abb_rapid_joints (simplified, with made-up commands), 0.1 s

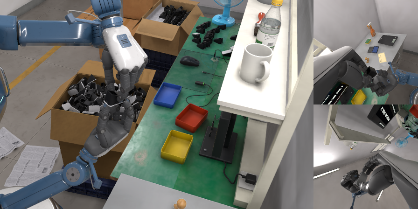R joints -5 -1 -9 123 133 -30 63, 595 -106 436, 9 8 99, 79 60 -12, 41, tips 21 36 176, 34 99 178, 9 98 179, -14 57 94, -31 56 85. L joints 82 14 -48 105 77 -99 33, 601 -107 489, -13 -3 -99, -62 78 6, 11, tips 22 -43 176, 22 -88 178, 10 -64 89, -15 -60 79, -31 -60 72. Torso joints 353. Camera 655 -885 1091, 7 77 -64, 100 -6 4
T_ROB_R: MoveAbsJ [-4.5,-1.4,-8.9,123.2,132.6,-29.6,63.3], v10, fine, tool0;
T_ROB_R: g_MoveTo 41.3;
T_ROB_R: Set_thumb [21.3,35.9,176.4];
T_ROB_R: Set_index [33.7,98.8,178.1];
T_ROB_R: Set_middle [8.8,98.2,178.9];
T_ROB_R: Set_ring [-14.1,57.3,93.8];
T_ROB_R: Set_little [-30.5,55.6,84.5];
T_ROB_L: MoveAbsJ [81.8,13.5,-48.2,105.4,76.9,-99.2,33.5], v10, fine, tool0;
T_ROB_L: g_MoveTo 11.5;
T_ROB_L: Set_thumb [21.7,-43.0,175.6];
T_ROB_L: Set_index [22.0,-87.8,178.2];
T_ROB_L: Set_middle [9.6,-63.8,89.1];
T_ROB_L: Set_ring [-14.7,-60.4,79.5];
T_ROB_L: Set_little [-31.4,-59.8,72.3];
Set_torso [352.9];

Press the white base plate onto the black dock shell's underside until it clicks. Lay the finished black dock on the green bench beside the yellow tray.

T_ROB_R: MoveAbsJ [-3.8,-0.3,-9.6,124.2,132.0,-27.6,64.6], v60, fine, tool0;
T_ROB_R: g_MoveTo 34.9;
T_ROB_R: Set_thumb [23.9,43.0,174.8];
T_ROB_R: Set_index [34.0,98.8,178.6];
T_ROB_R: Set_middle [9.3,98.9,179.7];
T_ROB_R: Set_ring [-14.2,57.3,93.9];
T_ROB_R: Set_little [-29.6,55.9,84.2];
T_ROB_L: MoveAbsJ [82.0,13.4,-48.3,105.3,77.0,-99.5,33.4], v10, fine, tool0;
T_ROB_L: g_MoveTo 0.0;
T_ROB_L: Set_thumb [23.7,-66.7,169.5];
T_ROB_L: Set_index [26.2,-64.1,170.4];
T_ROB_L: Set_middle [9.5,-63.2,89.4];
T_ROB_L: Set_ring [-15.0,-60.8,78.9];
T_ROB_L: Set_little [-30.8,-59.8,72.4];
